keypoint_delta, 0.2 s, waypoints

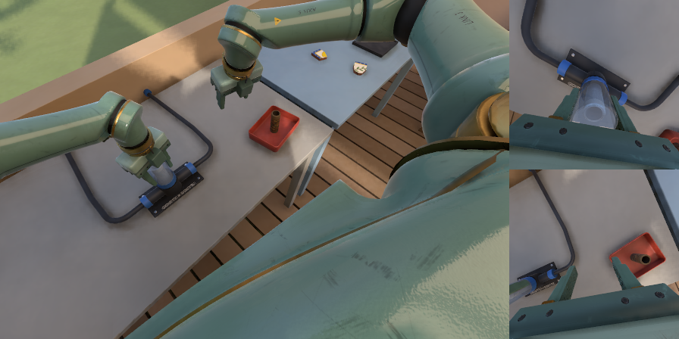R -57 413 460, -18 95 27, 83 0 55, 64. L -254 511 287, -1 100 0, 47 0 88, 55. Base. Camera 1373, 0 87 50, 100 0 0

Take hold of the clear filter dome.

R500500500500501499499501501 L500500501520500469482500529 B500500500
